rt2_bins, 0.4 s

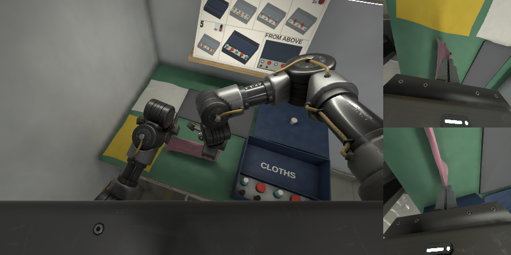R 399 -79 133, 16 -6 -98, 93 -33 18, 2. L 457 84 133, 16 -6 -98, 93 -33 17, 2. Base. Head 0 60. Camera 117 0 783, 50 0 -87, 0 -100 0

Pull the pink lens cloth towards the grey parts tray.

0 128 128 123 128 128 128 255 128 128 123 128 128 128 255 128 128 128 128 128
